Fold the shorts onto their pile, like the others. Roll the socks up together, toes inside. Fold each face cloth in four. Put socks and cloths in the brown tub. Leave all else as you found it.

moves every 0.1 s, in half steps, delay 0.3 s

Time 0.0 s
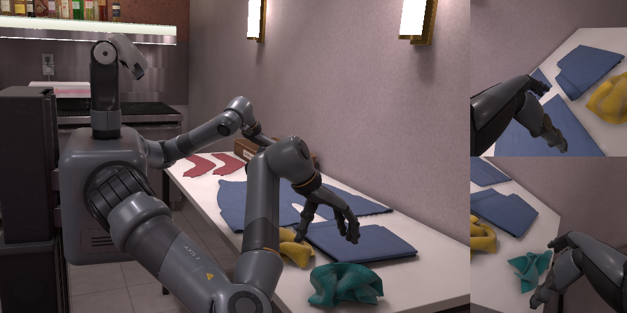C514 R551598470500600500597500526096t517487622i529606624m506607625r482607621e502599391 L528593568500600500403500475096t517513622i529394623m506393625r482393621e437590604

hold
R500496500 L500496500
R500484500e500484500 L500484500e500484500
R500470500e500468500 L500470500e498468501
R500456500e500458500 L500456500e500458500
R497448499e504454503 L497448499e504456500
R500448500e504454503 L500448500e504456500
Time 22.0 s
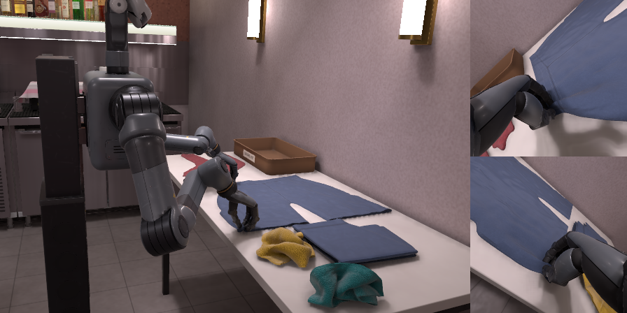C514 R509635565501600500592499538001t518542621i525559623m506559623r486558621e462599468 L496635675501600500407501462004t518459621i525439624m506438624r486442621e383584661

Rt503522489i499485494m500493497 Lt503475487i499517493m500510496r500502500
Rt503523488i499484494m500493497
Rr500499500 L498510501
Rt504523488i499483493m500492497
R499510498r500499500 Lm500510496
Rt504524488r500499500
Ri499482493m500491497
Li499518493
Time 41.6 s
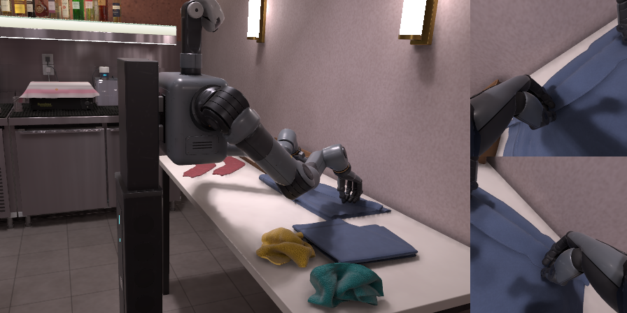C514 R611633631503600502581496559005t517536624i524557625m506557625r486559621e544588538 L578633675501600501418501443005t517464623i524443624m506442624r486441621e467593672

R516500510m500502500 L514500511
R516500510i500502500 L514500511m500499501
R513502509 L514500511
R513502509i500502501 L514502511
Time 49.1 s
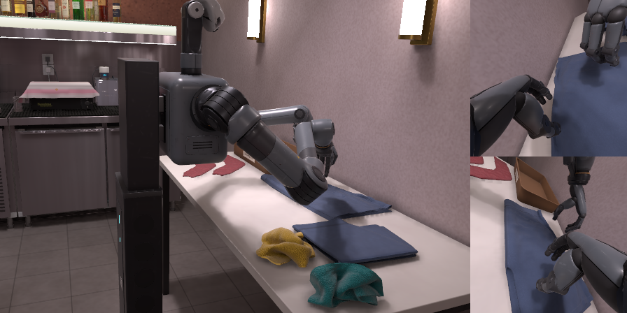C514 R579610626500600500531500595052t517513624i527581625m506581625r484581621e548584519 L592610672500600500408500539052t517488624i527419625m506419625r484419621e482573683

R492500506 L488500508500498500500 B502500489
R489500510500496500500 L484500513 B502500487
R485500514500496500500 L479500517500496500500 B503500486
R483500520500496500500 L477500521500494500500 B503500484
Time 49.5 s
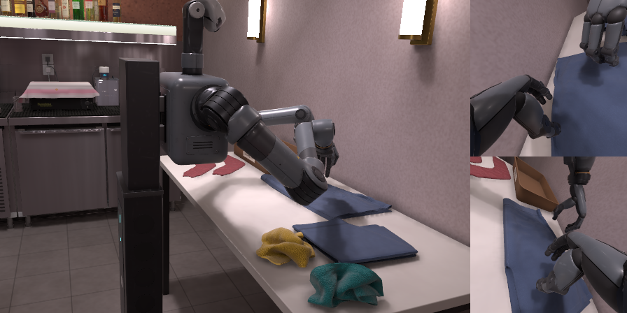C514 R579610625500600500532500595052t517513624i527581625m506581625r484581621e548585519 L593610671500600500408500540052t517488624i527419625m506419625r484419621e484573684

R482498522500494500500 L474500524500494500500 B504500483
R480500523500494500500 L471498528500494500500 B504500481
R479500526500494500500 L468500530500494500500 B504500481
R477500530500492500500 L465500533500494500500 B504500479
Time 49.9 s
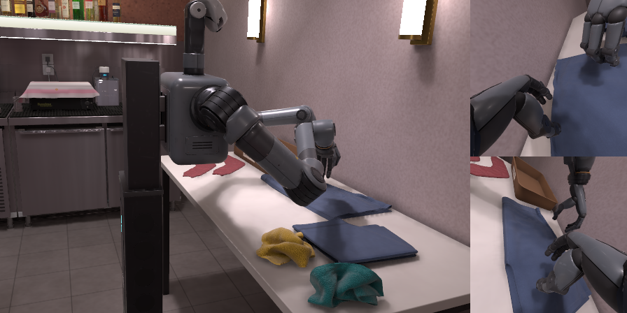C514 R580610623500600500534500594052t517513624i527581625m506581625r484581621e547585518 L595610669500600500409500541052t517488624i527419625m506419625r484419621e485573685

R475498530500492500500 L463500534500492500500 B505500478
R474500533500492500500 L463498537500492500500 B505500477
R476500532501492502500 L461500538500492500500 B505500477
R473500536503490501500 L457500539500490500500 B505500476
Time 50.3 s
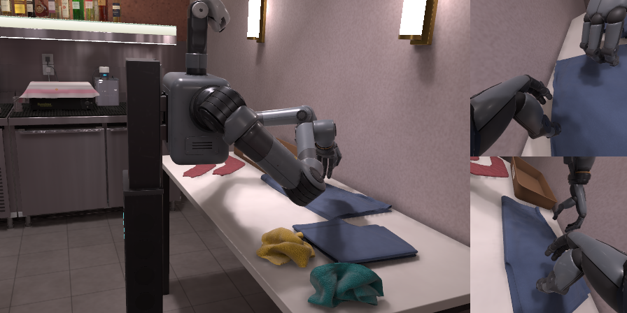C514 R580610623500600500534500594052t517513624i527581625m506581625r484581621e546584517 L595610668500600500409500542052t517488624i527419625m506419625r484419621e486573687

R471500537502490499500 L458500541501490502500 B505500476
R471498537500490500500 L458500541501492502500 B505500476
R471498537500492500500 L456500542500492500500 B505500476
R472500539500492500500 L456500542500490500500 B505500477
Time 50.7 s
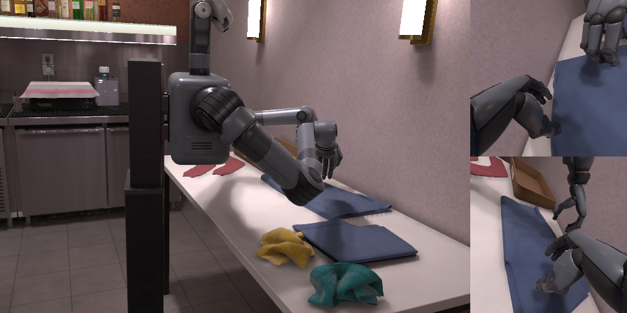C514 R581610622500600500534500594052t517513624i527581625m506581625r484581621e545584517 L596610667500600500409500542052t517488624i527419625m506419625r484419621e486572689

R474500538500490500500 L457498544500490500500 B505500477
R472498539500490500500 L459498543500490500500 B505500478
R473500536500492500500 L460500540501492502500 B504500478
R475500535502492499500 L461502538501492502500 B504500479
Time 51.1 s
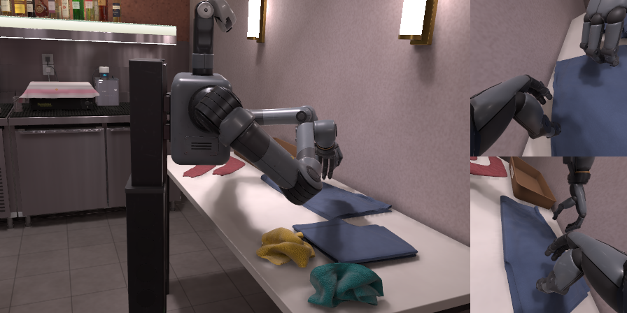C514 R581610622500600500535500594052t517513624i527581625m506581625r484581621e544584517 L596610667500600500409500542052t517488624i527419625m506419625r484419621e487570691

R474500533502490499500 L463500537500492500500e457480513 B504500480
R476500532500492500500 L463500537500492500500 B504500482
R478498531500492500500 L464500536500492500500 B504500484
R481498530500492500500 L468500534500492500500 B503500485
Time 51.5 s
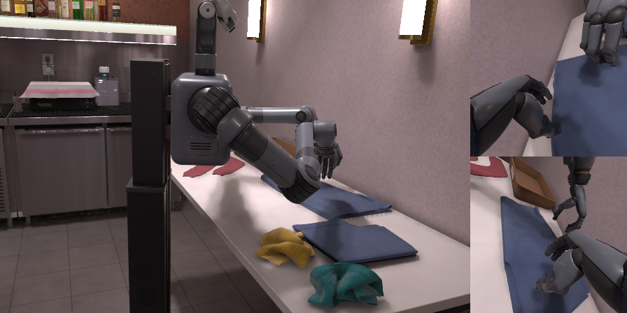C514 R581610622500600500534500594052t517513624i527581625m506581625r484581621e543583518 L596610667500600500409500542052t517488624i527419625m506419625r484419621e486567693

R482500527500494500500 L471500530500494500500 B503500487
R482500522500494500500 L473498527501494502500 B502500488
R483500520500494500500 L478498522501494502500 B502500491
R488500517500496500500 L481500521500496500500 B502500492
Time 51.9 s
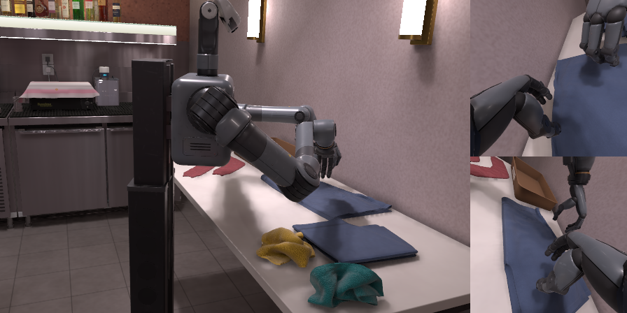C514 R580610624500600500533500594052t517513624i527581625m506581625r484581621e542582519 L595610669501600500409500541052t517488624i527419625m506419625r484419621e485563694

R490500516500496500500 L484500517500496500500 B502500495
R493500513 L487500513 B501500496
R494498510500498500500 L490500512500498500500
R495498507 L493500508500498500500
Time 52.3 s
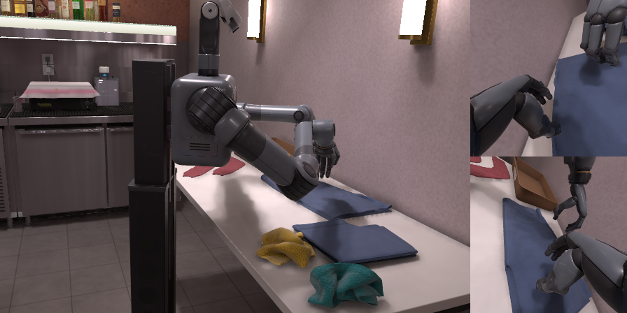C514 R580610625500600500532500595052t517513624i527581625m506581625r484581621e542582520 L594610670500600500408500540052t517488624i527419625m506419625r484419621e484562693

R496500506502498499500 L494500505e495490503
L496500504
hold
R498500501
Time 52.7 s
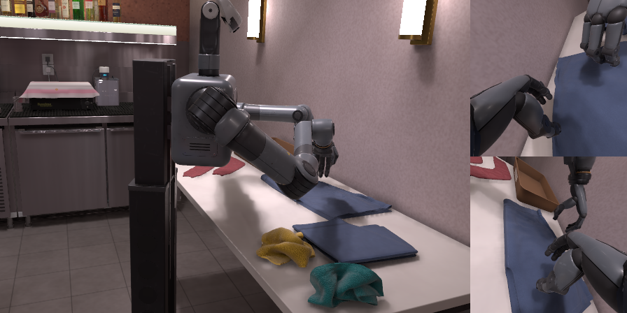C514 R579610626500600500531500595052t517513624i527581625m506581625r484581621e542581521 L593610672500600500408500539052t517488624i527419625m506419625r484419621e482562693

L498500501
hold
L500500500
hold
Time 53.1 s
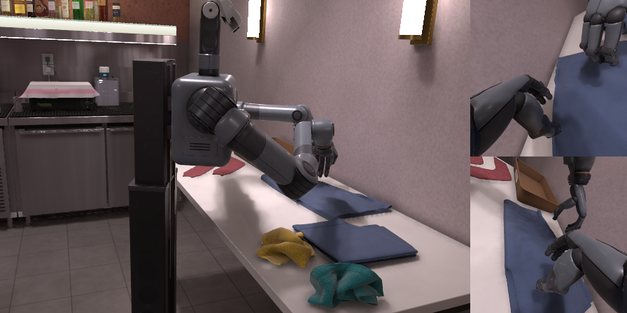C514 R579610627500600501531499595052t517513624i527581625m506581625r484581621e542581521 L592610672500600500408500539052t517488624i527419625m506419625r484419621e482561694

R498500501500498500500 L501500497500502500500
R488504508500488500500e511488499 L512504489500514500500
R478508518500476500500e518476500 L529510477500526500500
R475514522500472500500e516476505 L536514473500532500500
R475516522501470502500 L536514473498534501500
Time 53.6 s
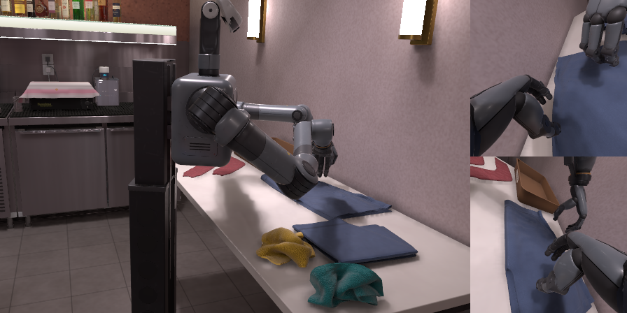C514 R578610627500600501529499596052t517513624i527581625m506581625r484581621e542581521 L592610672500600500409500541052t517488624i527419625m506419625r484419621e482561694

R475516522503470501500 L532516475497534499500
R474516520502470499500 L529516477499534498500
R478516518500470500500 L525518478499534498500
R480518514500470500500 L523518479499534498500
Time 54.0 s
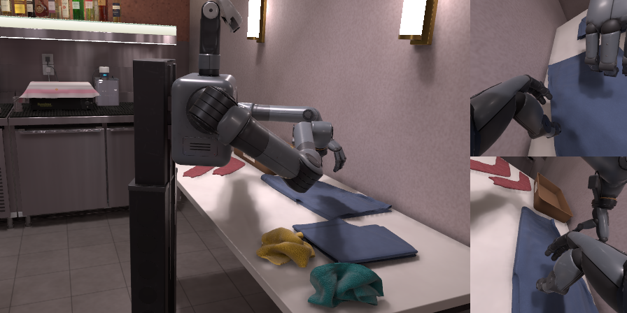C514 R573613631500600501511499599052t517513624i527581625m506581625r484581621e545577523 L599613667500600500419500559052t517488624i527419625m506419625r484419621e492562693

R482520513503470501500 L521520483500534500500
R486522512501470502500 L520522486500534500500
R488522511500470500500e505482524 L516522487498534501500
R488522508500470500500e511472521 L512524489498532501500
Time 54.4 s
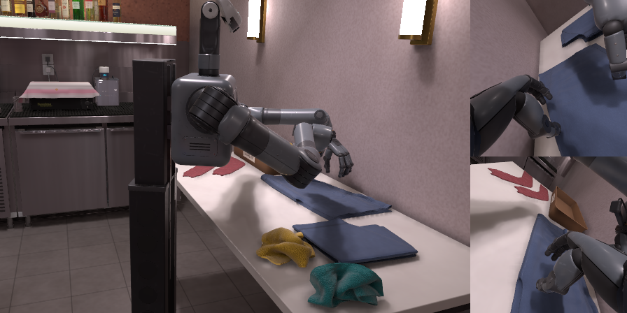C514 R568617636500600501485499599052t517513624i527581625m506581625r484581621e545576527 L605617662501600499440501580052t517488624i527419625m506419625r484419621e503566690

R490522507500480500500e508478516 L510524493499522498500
R492524506e503490510 L508524494
R493528504e504492504 L506528495
R495530503e506488504 L504530496
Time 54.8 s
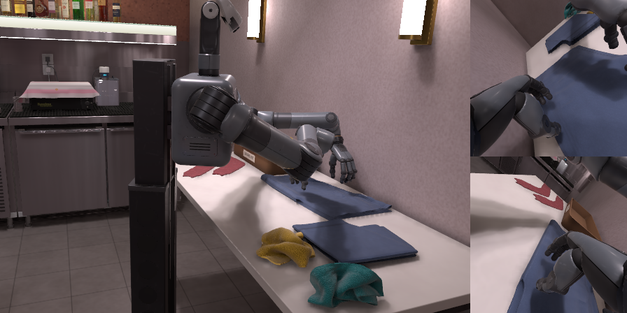C514 R565622638499600501464498593052t517513624i527581625m506581625r484581621e546572532 L609622660500600498461502592052t517488624i527419625m506419625r484419621e513569685

R496532502e505486502 L504532496
R496532502e505488506 L504532498
R498522501e503492505 L502520499
hold
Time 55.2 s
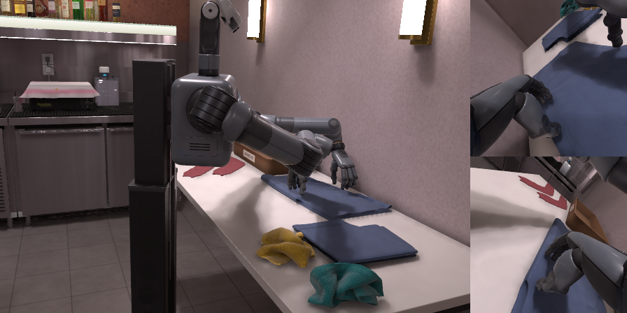C514 R564629639499600501463499593052t517513624i527581625m506581625r484581621e547569534 L610629659501600498462502593052t517488624i527419625m506419625r484419621e516572682

hold
hold
L500500500
R500502500 L501502502
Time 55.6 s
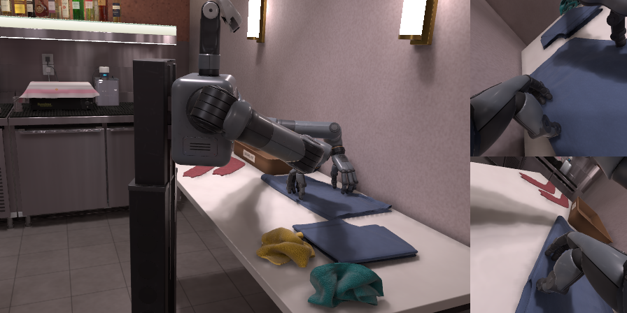C514 R563632639499600501463498593052t517513624i527581625m506581625r484581621e548568535 L611632658501600498462502593052t517488624i527419625m506419625r484419621e517573681

R500506500 L500506500
R500508500 L499508498
R500508500 L500508500
R499508498 L500508500
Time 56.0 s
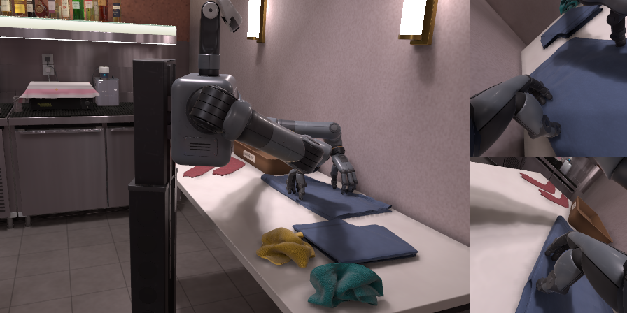C514 R563632639499600501463498593052t517513624i527581625m506581625r484581621e548568534 L611633659501600498462502593052t517488624i527419625m506419625r484419621e517573681

L500508500
R499506498500498500500 L498508501
L498508501
R497508499
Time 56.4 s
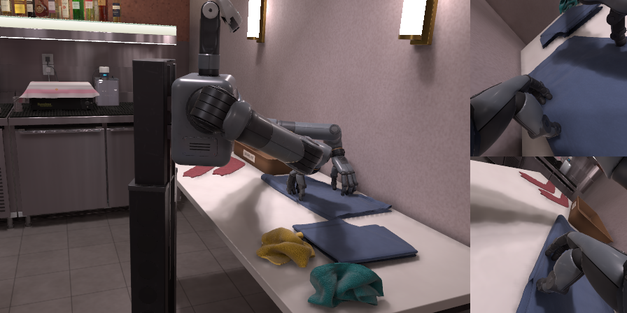C514 R564634639499600502463498593052t517513624i527581625m506581625r484581621e547568535 L611634658501600498462502593052t517488624i527419625m506419625r484419621e517574681

Rt500499500
Rt500499499i500499499
L500510500
Lt501499500m500499500
L498508501
Ri500500501
hold
Rt501500501
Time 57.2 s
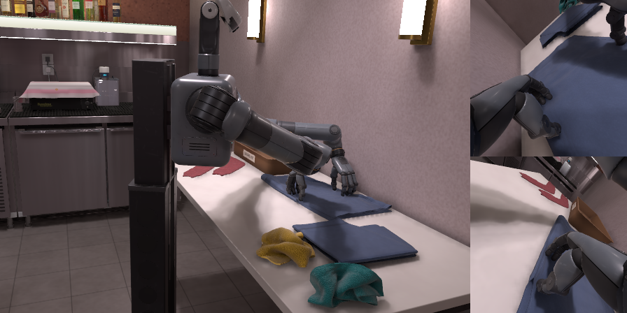C514 R563634639499600503462497593052t517512623i527581624m506581625r484581621e547569535 L611634658501600499462502593052t517488623i527419625m506419624r484419621e517574680

hold
R500508500
hold
R499508498500500500500 Li500500499
hold
Ri500501501 L500510500
R499508498500498500500 Lt501499501
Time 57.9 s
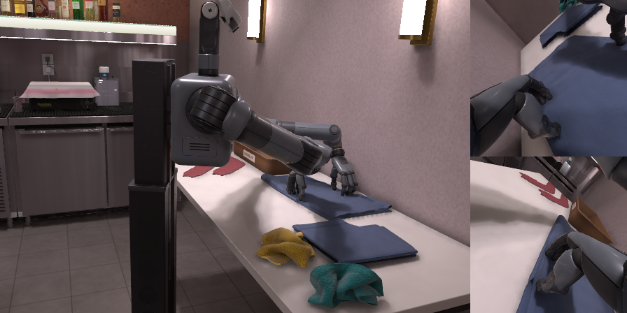C514 R563634639499600503462497593052t517512624i527580625m506581625r484581621e547569535 L611634658501600499462502593052t517488623i527419625m506419624r484419621e517574680

Li500500501
Ri500501500
R499508498498500501500
hold
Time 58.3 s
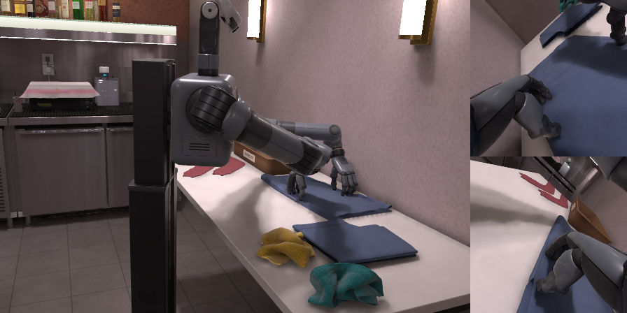C514 R563634639499600504462496593052t517512624i527581625m506581625r484581621e547569534 L611635658501600499462502593052t517488623i527419624m506419624r484419621e517574680

hold
Rt500503500i500498500m500499500r500496500 L498510501r500503500
Rt501511499i500494499m500496499r501494500 Lt501490499i500506500m500503500r501506500
Rt501519497i499489498m500494498 L498508501t501480496i499511498m500506499
R500508500t501520497i499488499m500493499r500495500 Lt502471494i499516498m500508499
Rt501517496i499489498m500493499r500495500 Lt502472493i499517497m500510499r500505500
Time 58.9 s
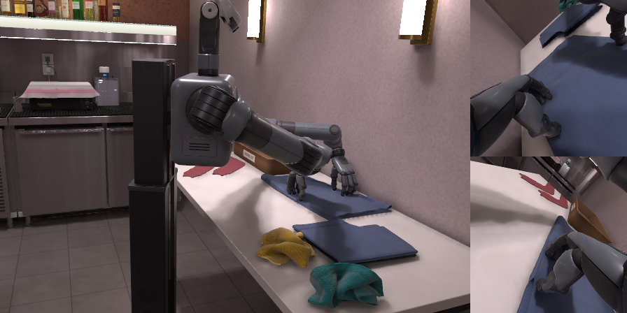C514 R563634639499600504463496593052t517513624i527581625m506581625r484581621e547569534 L611634658501600499462501593052t517488624i527419625m506419624r484419621e517574680

Rt501508499i500494500r501494500 L501508502t501485496i499511498m500508499r501507500
R500506500t500501500m500496500r501493500 Lt500499501i500505500m500506500r501508500
Rt500496502i500499501 Lt499505502m500504500r501508500
R500506500t500496502m500498501r500496500 L500508500t499507503i500500501m500502501
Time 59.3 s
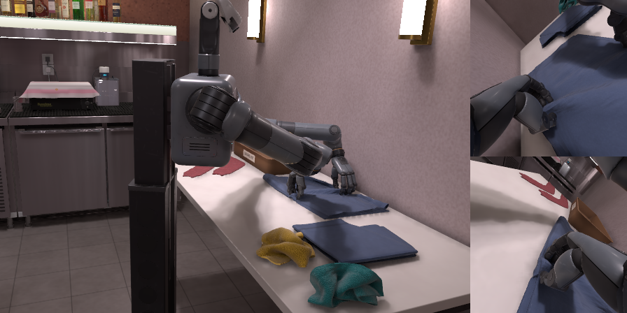C514 R563634639499600504462496593025t517530621i526570624m506574623r485574621e547569534 L611635658501600498462502593019t518464620i525432623m506426623r485425621e517574680

R500508500t500495502r500497500 Lm500502501r500505500
Rr500497500 Lt500505502
R501510497m500498500r500497500 L501510502i500498501
Rt500496501m500499500r500499500 Lt500504501
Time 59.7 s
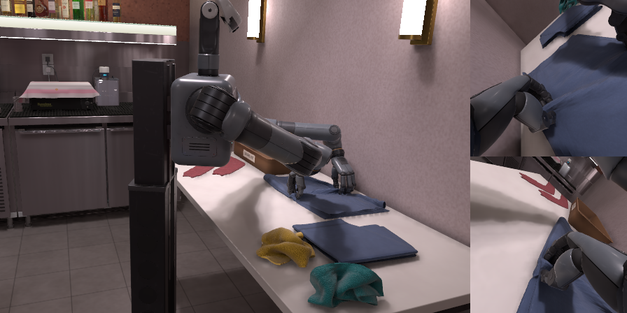C514 R563634639499600504462496593022t517531622i525568624m506571623r486567621e547569535 L611635658501600498462502593014t518465621i525436623m506431623r486434621e517574680

R501508497t500493501i500503500m500501500r500504500 Lt499507501i500495501m500498500r500496500
Rt500490501i501506500m500504500r499509500 L499510503501500502500t499511501i501491501m500494500r499490500
Rt500489501i501507500m500505500r499510500 Lt499512501i501489501m500493500
Rt500490501i501507501m500505501 Lt499512501i501490501m500493501r499491500
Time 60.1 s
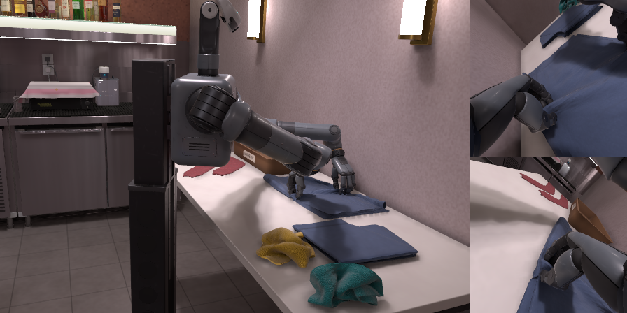C514 R563634640499600504462496593022t517530622i525567624m506569624r486564621e547569535 L611635658501600498462502593017t518468622i525436624m506433624r486437621e517574680

Rt500490501 Lt500511501i501491501m500495501
Rt500491501i500504501 Lt500510501i501492501m500496501r500498500
Rt500491501m500502500
Rt500499501i500499500m500499500r500496500 L500510500t500499500i500499500m500499500r500504500
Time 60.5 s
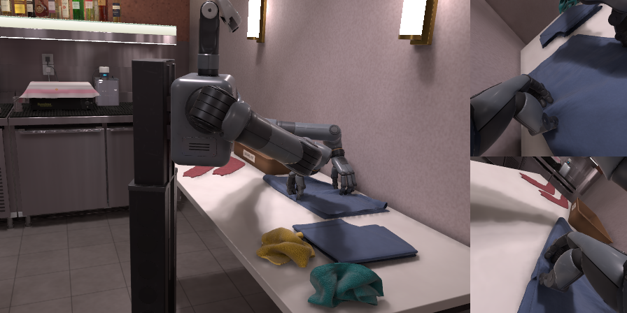C514 R563634639499600504462496593032t517525623i526572624m506573624r485573621e547569535 L611635658501600498462502593029t517475623i526430624m506428624r485429621e517574680

Rt501507499i500496499m500497499r501494500 Lt501490499i500505500m500502500r501506500
Rt501515498i499492499m500495499 Lt501480496i499510498m500505499
Rt502521495i499489498m500494498 Lt502472493i499515497m500507499
R502508499t503526492i499486497m500492498 Lt503473491i499516496m500508498r500502500
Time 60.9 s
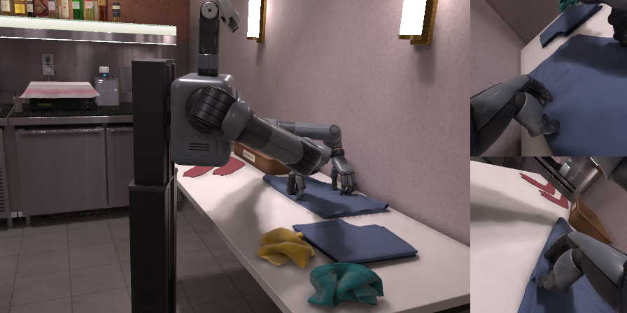C514 R563634639499600504462496593039t517520623i526575625m506575625r485574621e547569535 L611635658501600499462502593040t517481623i526425625m506425624r485426621e517574680

Rt502519494i499488497m500493499r500497500 L499508503t502484495m500507499r500503500
Ri499490497m500494499r500496500 Lt501492498i499507499m500506499r500504500
R502506499t501505499i499493498m500496500r500495500 Lt500499501i500505500m500504500r500504500
R502508499t501501501i500495500r500496500 L501508502t499502501i500503500r500504500
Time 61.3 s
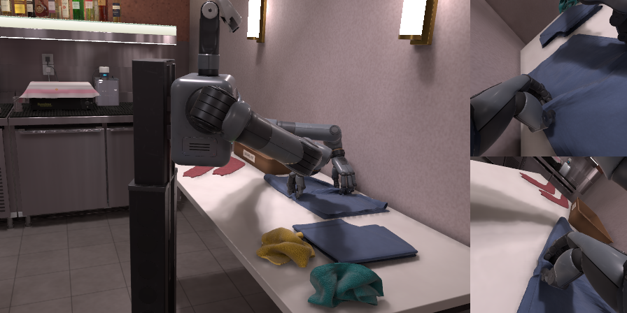C514 R563634639499600503462496593019t517534621i525568624m506570623r485569621e547569535 L611635658501600498462502593014t518462620i525435623m506430623r485431621e517574680

Rt500497502i500497500m500499501 Lt499504502i500502500r500504500
Rt500495503i500499501r500497499 L499510503t499506503i500500501m500501501
Rt500495502m500499501r500497499 Lt499506503i500499501m500500501
R502510499 Lt499505502
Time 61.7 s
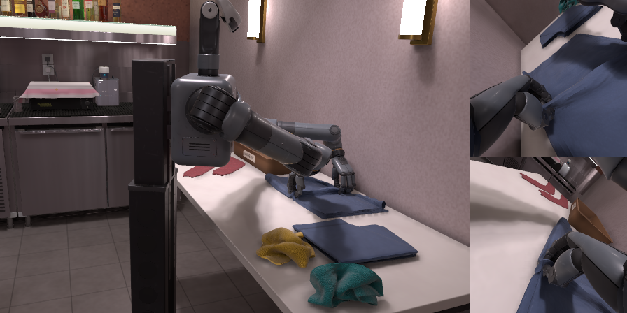C514 R563634639499600504462496593007t517541619i525564623m506565623r486564621e547569535 L611635658501600498462502593005t519457619i525438623m506435623r486436621e517574680

Rt500494501i500501500m500500501r500501500 Lt499506501i500498500r500499500
Rt500492502i500501501m500499501r500503500 Lt499506502i500499501m500501501r500498500
Rt500491503 Lt499506502i500499501
R501508497t500494502m500500501r500499500 Lt500503501i500501501m500503500r500501500
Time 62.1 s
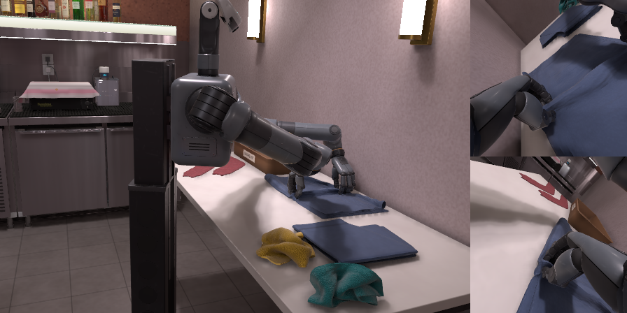C514 R563634639499600504462496593010t517537621i525563624m506564624r486561621e547569535 L611635658501600498462502593010t518463622i525438624m506435624r486438621e517574680

Rt501507499i500496499m500497499r500495500 Lt501493498i500503499r500504500
Rt502520493i499489496m500493497r501494500 Lt502483494i499508497m500505498r500505500
Rt503523491i499487495m500492497 L499510503t502480493i499510497m500506498
Rt504526489i499484494m500491497 Lt503477490i499513495m500507497
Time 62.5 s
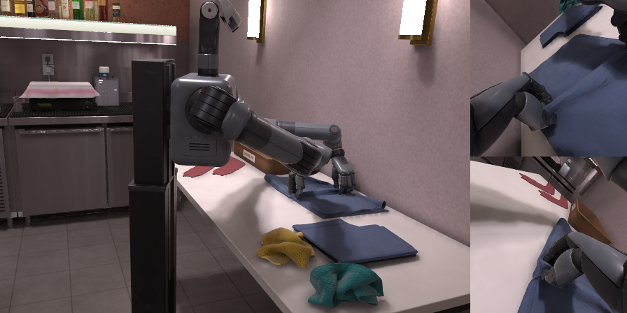C514 R563634639499600504462496593015t517532623i525563625m506564625r486564621e547569535 L611635658501600498462502593013t517467623i525438624m506436625r486437621e517574680

Rt504524489i499484494m500491497 Lt503477488i499514494m500507497
Rt504524489 L499510503t503476488i499515494m500508497
Rt504524488i499483494m500490496r500498500
Rm500489496r500497500 Lr500501500
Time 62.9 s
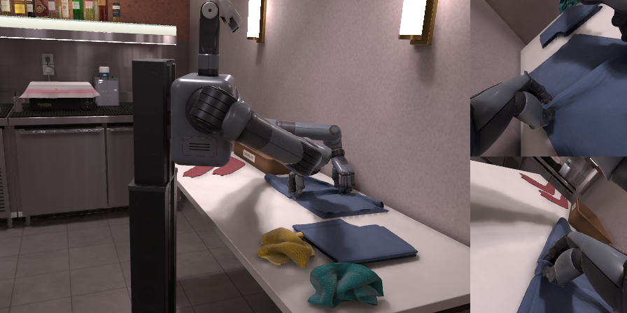C514 R563634639499600504462496593004t516540621i525560624m506562624r486559621e547569534 L611635658501600498462502593002t518459621i525441623m506439623r486441621e517574680

R502508499t505525488i499482493 Lt503476488i499517494
Rm500489496 L501510502r500501500
Rm500488496r500498500 Lm500508497
Rt505526487 Lr500501500
Rr500497499
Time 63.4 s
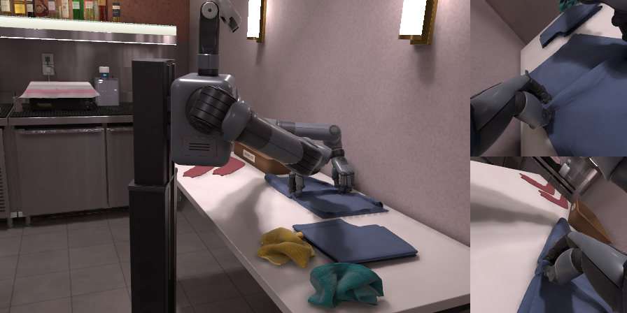C514 R563634639499600504462496593003t516541621i525560624m506562624r487557621e547569534 L611635658501600498462502593001t518458621i525440624m506440623r486442621e517574680

Ri499482493 Lt503475487
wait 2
R504498498t505527487i498482492m500488495e508486498 L501498502
R504486498e516470496 L501486502i499518493r500501500
R502476499i498481492e519462497 L501478502m500508497
R499470498497500499500m500488495r500497500e518462500 L498470501
R497470499e514468497 L499468498
